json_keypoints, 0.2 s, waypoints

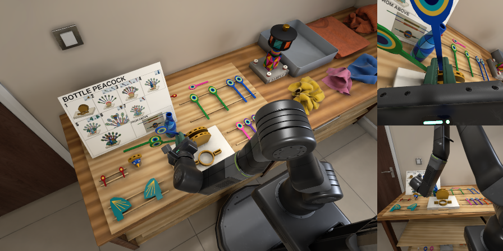R 462 323 158, 86 -32 -39, 0 -77 64, 9. Base. Camera 62 513 944, 46 -27 -85, -48 -88 2
{"arm": {"points": [357.8, 361.1, 204.9, 461.5, 333.6, 149.2, 461.6, 311.7, 167.7]}, "base": [0.0, 0.0, 0.000]}

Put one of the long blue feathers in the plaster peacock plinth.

{"arm": {"points": [357.9, 353.2, 193.0, 461.7, 322.3, 140.4, 461.8, 307.0, 153.3]}, "base": [-0.4, 0.1, 0.000]}
